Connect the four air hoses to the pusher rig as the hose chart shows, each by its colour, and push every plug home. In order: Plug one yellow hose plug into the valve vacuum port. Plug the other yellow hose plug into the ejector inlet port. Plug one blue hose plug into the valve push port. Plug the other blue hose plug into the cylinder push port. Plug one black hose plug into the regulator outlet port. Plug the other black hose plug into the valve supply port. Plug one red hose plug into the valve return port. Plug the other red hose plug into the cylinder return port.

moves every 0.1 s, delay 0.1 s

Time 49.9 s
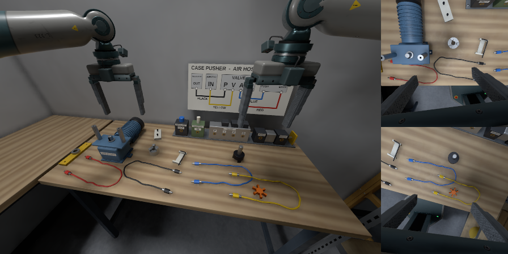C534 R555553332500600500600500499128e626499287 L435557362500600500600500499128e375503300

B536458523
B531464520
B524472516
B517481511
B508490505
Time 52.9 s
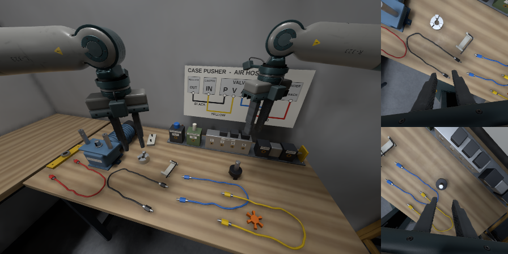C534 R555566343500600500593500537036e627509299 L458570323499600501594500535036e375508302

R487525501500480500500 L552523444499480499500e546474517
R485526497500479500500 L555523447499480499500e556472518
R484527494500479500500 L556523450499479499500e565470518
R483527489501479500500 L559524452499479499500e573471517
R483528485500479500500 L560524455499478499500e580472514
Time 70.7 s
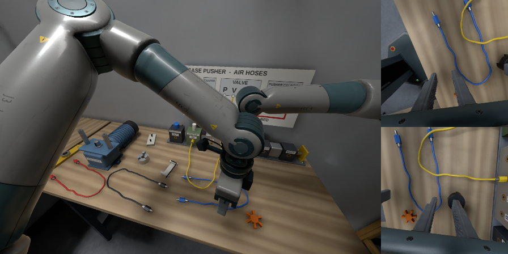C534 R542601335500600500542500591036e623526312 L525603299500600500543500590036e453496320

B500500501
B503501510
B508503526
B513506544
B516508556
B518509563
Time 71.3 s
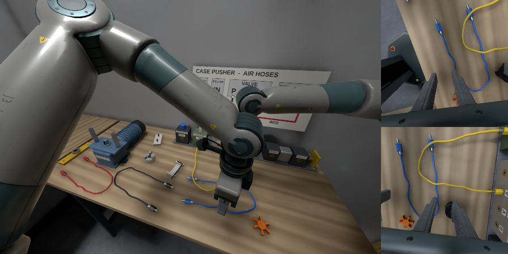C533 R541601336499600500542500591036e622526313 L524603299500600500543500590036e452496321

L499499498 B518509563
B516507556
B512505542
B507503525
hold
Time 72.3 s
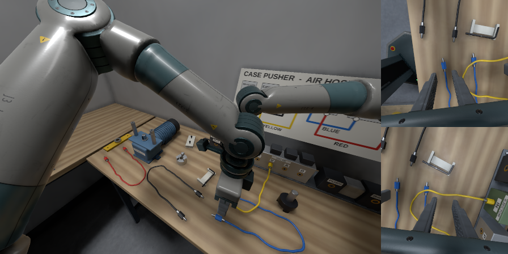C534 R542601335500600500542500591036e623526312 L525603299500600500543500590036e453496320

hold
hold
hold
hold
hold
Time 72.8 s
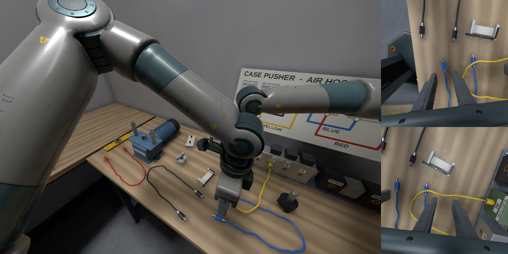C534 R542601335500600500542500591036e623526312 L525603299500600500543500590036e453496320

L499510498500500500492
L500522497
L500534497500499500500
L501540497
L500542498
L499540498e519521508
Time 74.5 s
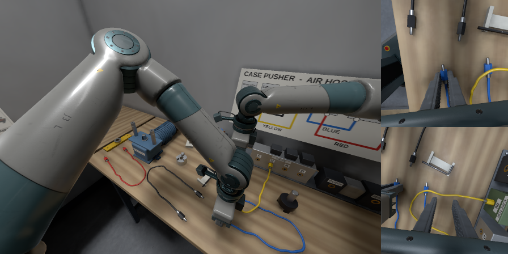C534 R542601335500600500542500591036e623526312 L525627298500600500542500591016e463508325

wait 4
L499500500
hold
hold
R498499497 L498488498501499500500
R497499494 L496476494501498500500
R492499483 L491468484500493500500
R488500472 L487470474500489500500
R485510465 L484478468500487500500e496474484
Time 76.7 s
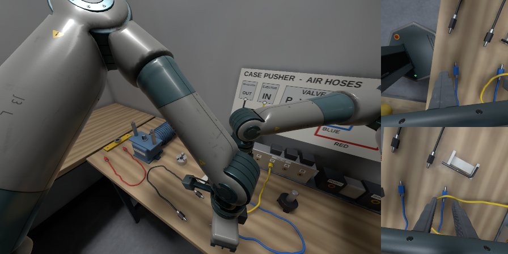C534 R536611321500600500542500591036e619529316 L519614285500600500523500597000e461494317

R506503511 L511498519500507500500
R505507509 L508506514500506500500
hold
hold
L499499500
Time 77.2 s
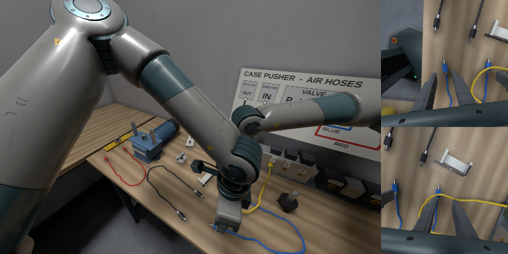C534 R538611325500600500542501591036e621531315 L523612291500600499530501595036e458497319

L499499499501500500500
hold
R500499501 L499505500500500500491
R502499504 L499516500500500500500
R502499506 L499526499
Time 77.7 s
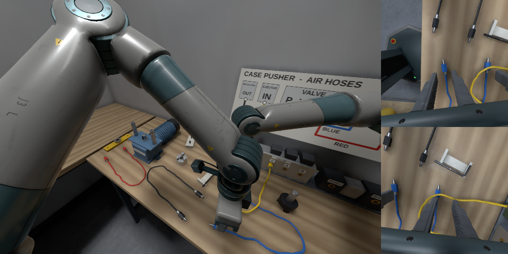C534 R538611325500600500542500591036e621531315 L523612292500600500531500595027e459497320

R502499506 L499534499e518517507
L499533499
L499527499
L499518499
hold
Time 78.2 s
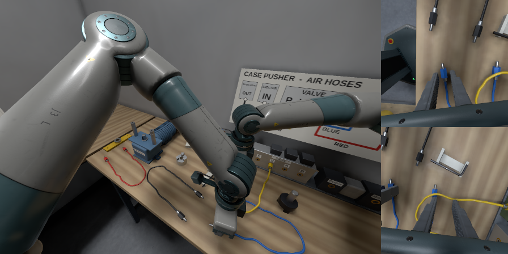C534 R539612327500600500542500591036e622531314 L523624292500600500531500595027e465503322

L499503499
hold
hold
L499499499500500500473
hold
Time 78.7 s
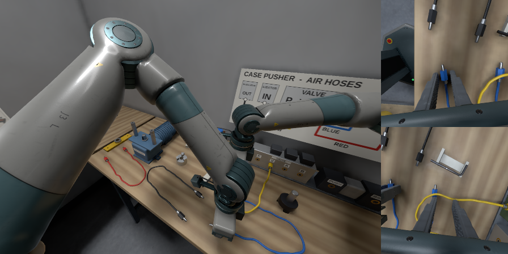C534 R539612327500600500542500591036e622531314 L523627292500600500531500595027e466505323

hold
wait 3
L499489499
R498499497 L498478497500499500500
R495499491 L496469490501496500500
R492500485 L493468481500493500500
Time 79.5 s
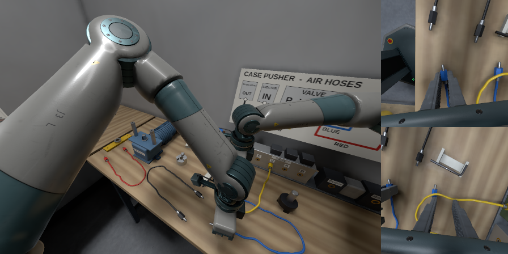C534 R539612327500600500542500591036e622531314 L523624292500600500530500595016e465503322

R490500481 L492475476500491500500
R490500481 L492484476500491500500e500482487
R492500486 L494493483e502489491
hold
L498499496
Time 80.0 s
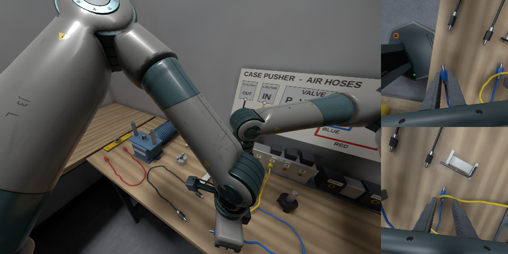C534 R536612321500600500542500591036e619531316 L520615284500600501520499598016e464494317

hold
hold
hold
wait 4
R491504502500500499491e490499507
R484509505e484501512
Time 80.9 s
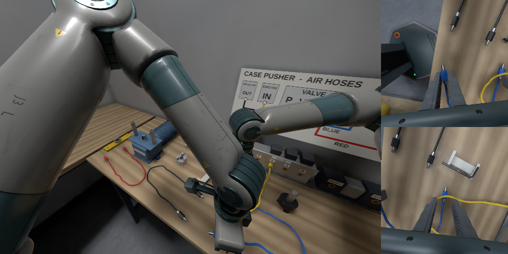C534 R536612320500600500542500591036e619531316 L520615283500600500519500598016e464494316

R479517508
R480524508
R486528505
R492529502
R496524501
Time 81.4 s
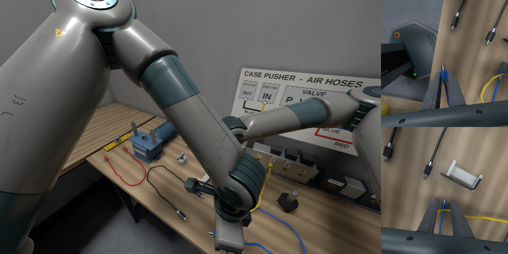C534 R529620323501600499542500591027e611534322 L520615283500600500519500598016e464493316

R498518499
R501511498
R504505497
R510501495
R515499492e515500491
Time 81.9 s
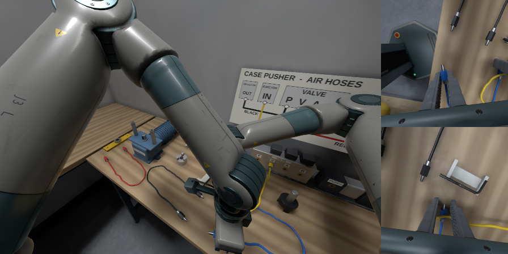C534 R529627323500600500542500591027e611539323 L520615283500600500519500598016e464493316

R516499491e517498490
R515499491
R509499494
R505499496
hold
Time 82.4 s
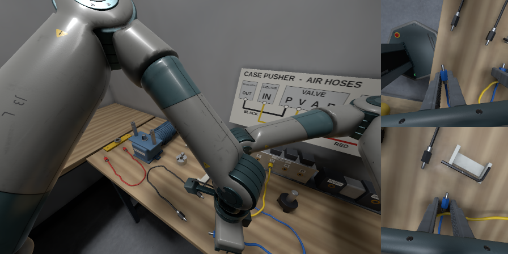C534 R535627320500600500542500591028e617539320 L520615283500600500519500598016e464494316

hold
R499499499
hold
R499499499500500500473
hold
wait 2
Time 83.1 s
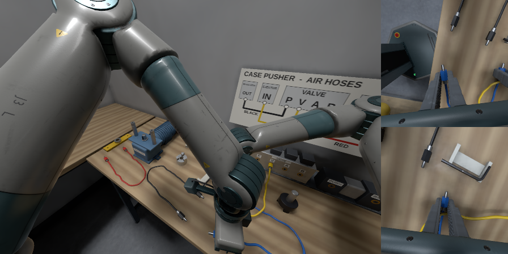C534 R535627320500600500542500591016e617539320 L520615283500600500519500598016e464494316

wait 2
R495486499501502500500 L490495502500507500500
R490473499501505500500 L479490506500515500500
R486465498500511500500 L467485511500525500500
R485465497500516500500 L458484515500531500500
R486470495499522500500e489476500 L454483517500534500500e433507511
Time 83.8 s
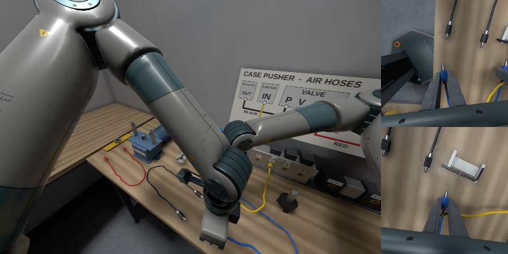C534 R533619320500600500549500587016e615535320 L513612286500600500537500593016e456494318

R487474493500526500500 L453484519500535500500e430509508
R488477490500529500500 L454484520500536501500e430511505
R488478488500532500500 L455484521500537501500e430513502
R487477486500534500500 L457482522500538501500e432515498
R486475485499536500500 L460480524500539501500e434516495
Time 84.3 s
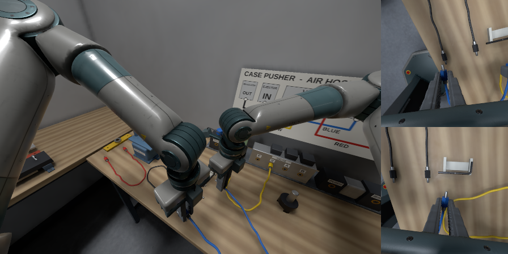C534 R528609317500600501579500562016e611525320 L495605294501600500578499562016e428497321

R487471488500537500500 L467478529500538501500e441517494
R490468496500535500500 L475476536501535501500e450517494
R497466510500529500500 L487474545501529500500e465514496
R503467523499522500500 L497474550501522500500e480511499
R507472530500515500500 L505477548500515501500e493508503
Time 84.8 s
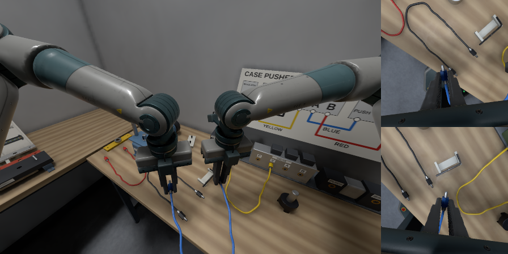C534 R524596316501600500598499518016e607513317 L484595309501600500598499518016e404504319

R508479528500509500500 L507482539500509501500e501506504
R506487519 L505488525
L503493512501502500500
R500497502501501500500
hold
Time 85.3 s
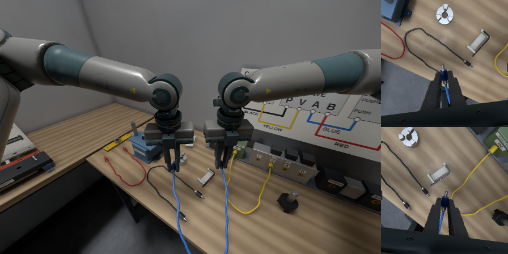C534 R526590325501600500600499507016e609511314 L486590322500600500600500507016e402506319

hold
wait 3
R501499499 L501500498
hold
hold
hold
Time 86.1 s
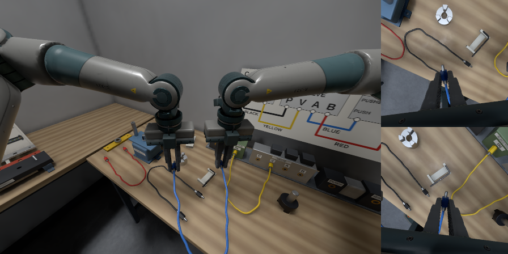C534 R527590325500600500600500507016e610511314 L486590322500600500600500507016e403506319

R500500499
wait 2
B500501497
B500504489
B500509478
B499514466
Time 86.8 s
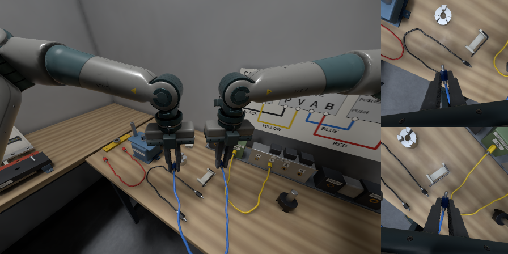C534 R527590325500600500600500507016e610511314 L486590322500600500600500507016e403506319

B499518455
B499522445
B500525437
B500527430
B500529426
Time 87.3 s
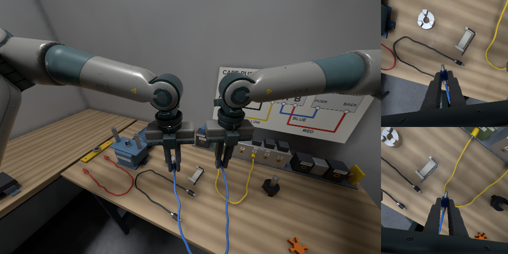C534 R527590325500600500600500507016e610511314 L486590322500600500600500507016e403506320

B500531422
B500531421
B500531421
B500530424
L500499499 B500528429
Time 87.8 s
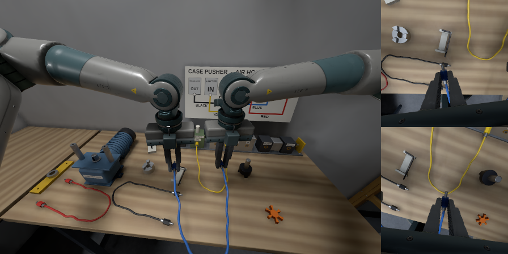C534 R527590325500600500600500507016e610511314 L486590322500600500600500507016e403506320

B500525435
R500499499 B499522443
B499519452
B500515462
B500510474
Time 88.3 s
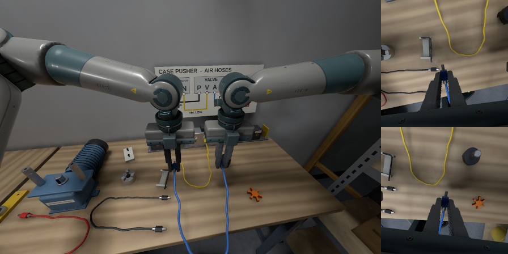C534 R527590325500600500600500507016e610511314 L486590322500600500600500507016e403506319

B500505486
hold
hold
hold
hold
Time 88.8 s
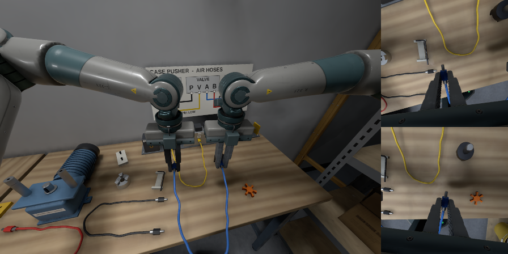C534 R527590325500600500600500507016e610511314 L486590322500600500600500507016e403506319

hold
R504488506 L504488506
R509478516500499500500 L510478515500499500500
R519473534500498500500 L521473531500498500500
R528475549500497500500e515507494 L530476545500497500500e531497510
R535482561500496500500e515511496 L537483557501496500500e541502515
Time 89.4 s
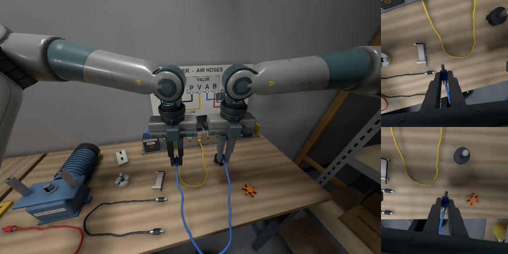C534 R529585330500600500600500508016e612511313 L489585326500600500600500508016e406504320

R539488567500496500500e511513499 L540489563501496500500e547506517
R539494569501495500500e506515503 L541494564501496500500e550511518
R539497569501495499500e502516507 L541497565501496500500e554515518
R539502569501495499500e497517510 L541502564502495500500e557518517
R539508569501496499500e493519513 L541508564502495500500e559523516
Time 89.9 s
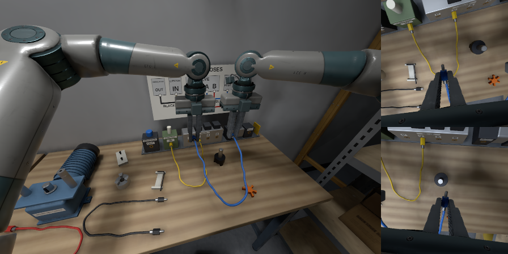C534 R544580357499600499599501514016e616516312 L505580351500600498599501513016e424507326

R538517567502496499500e490522516 L539517563502496500500e561529515
R536527564502496499500e488526518 L537527560502496500500
R531541557502496499500e487530519 L533541553
R526553548e488535519 L528553544502497499500
R518563534501498499500e491537516 L519563532
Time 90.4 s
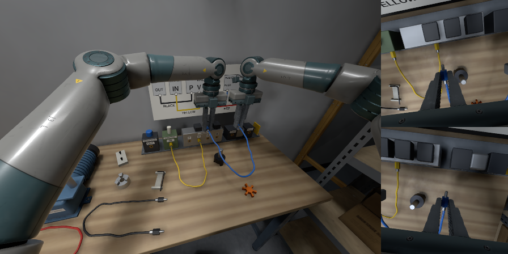C534 R559588384499600499598501520016e613525318 L521588377499600498598501519016e449518332

R512567522e494537513 L512568521502498499500
R505561511 L506561510
R501548504 L502549503
R499529500 L500529500
hold
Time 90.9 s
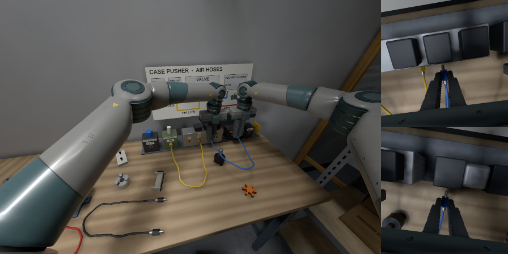C534 R565613394500600499598500521016e611538322 L527613386500600500598500522016e458535335

hold
R499500499
hold
hold
hold
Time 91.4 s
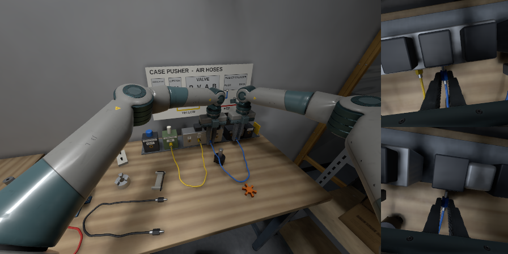C534 R565617394500600499598500521016e611540323 L527616386500600500598500522016e458537336

hold
R498498498
L498498499
hold
R499498499
hold
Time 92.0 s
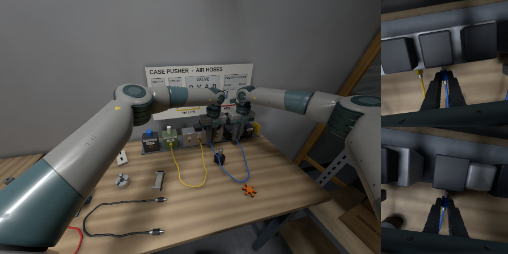C534 R565617394500600499598500521016e611540323 L527616386500600500598500522016e458537336

hold
R499498502 L499500501
R498498504 L498500504500501500500
R498499506 L498500505
R498499506 L498500506
R498499506 L498500506500500500500
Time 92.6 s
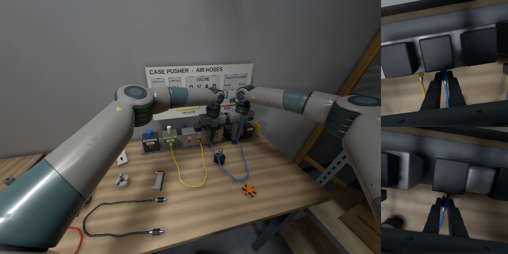C534 R564616395500600499598500521016e610540324 L527616388500600500598500521016e459538336

R498499505 L498499506
R498499504
hold
hold
hold
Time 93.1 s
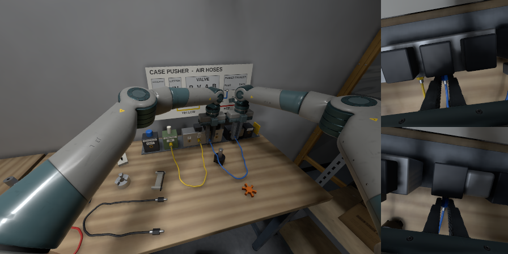C534 R564617397500600499598500521016e608541325 L526616389500600499598500521016e460539336

R498498503 L498499504
R497498506 L497500507
R497498509 L496500510
R496498512502500500500 L496500512502500500500
R496498512503500500500 L496500512503500500500
R496499513504500501500 L496500514504500501500
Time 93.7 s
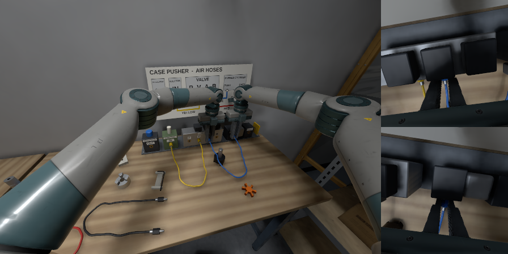C534 R564617399500600498598500521016e605542327 L526616391500600498598500521016e462540337

hold
hold
R498498504502500500500 L498500505502500499500
R499498501 L499500502
R499498498501500500500 L499499499501500499500
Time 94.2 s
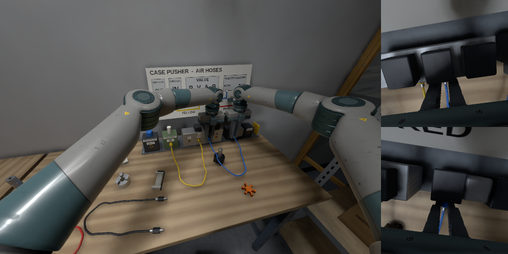C533 R563617401500600499598500522016e604542328 L526617393499600500598501521016e463541337

R499498497 L499499497
R499498496 L499499497500500499500
R499498497500500500500
hold
hold
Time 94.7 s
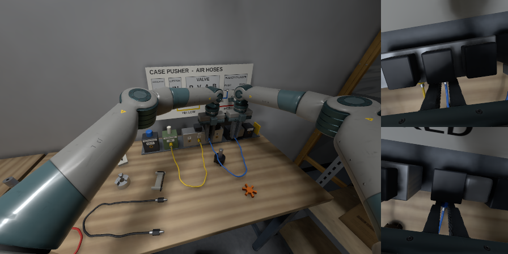C534 R564617399500600500598500522016e606541326 L526616391500600500598500521016e461540336

hold
R499498497500500500521 L499499498500500500521
hold
hold
hold
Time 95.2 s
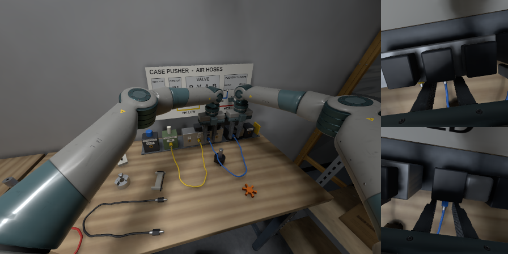C534 R563616399500600499598500522037e606541326 L526616391500600500598500521037e461539336

R499496499 L499497499
R498485500 L498485499
R497471497501501500500 L495470498500502500500
R491460483501507500500 L484459490501507500500
R485458464501513500500 L473458481500513500500
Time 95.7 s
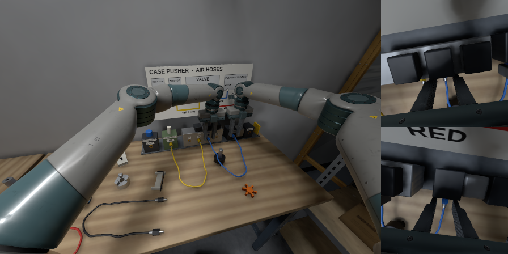C534 R563611399500600500598500521037e606539325 L525611391500600500598500520037e461537335

R478467448500518500500e520475483 L463467473500518500500
R474479439500521500500e521478482 L458479469500521500500
R471490434499523500500e519483484 L458490468500523500500e445485498
R469496432499524501500e515487486 L459496469499524500500e449490497
R467499432499524501500e509488490 L462499469499524500500
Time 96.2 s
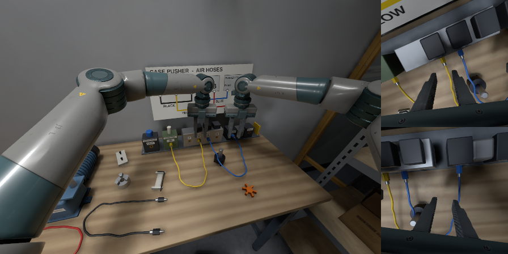C534 R554601378501600501600499494037e615529318 L511601381500600501600500493037e441526335

R466500432499523501500e504488493 L464500469499523500500
R464500432499523500500e499487496 L466500469499523500500
R463499433499522500500e494486499 L468500470499522500500
R461500434499522501500e486486503 L470499471499522500500
R459500435499522501500e481483505 L472499471499522500500
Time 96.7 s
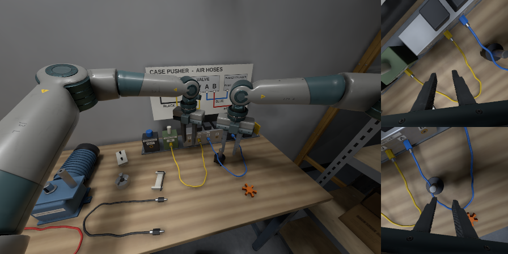C534 R540601350501600501592500462037e617523315 L497601369500600501592500461037e421523333

R458500436498522501500e475482508 L474499470499522501500
R456500437498522501500e468480510 L476499469499522501500
R455499438499522501500 L478499468500522500500
R454499439499522501500 L479499467500522500500
R452498440499522500500 L480500466499522500500
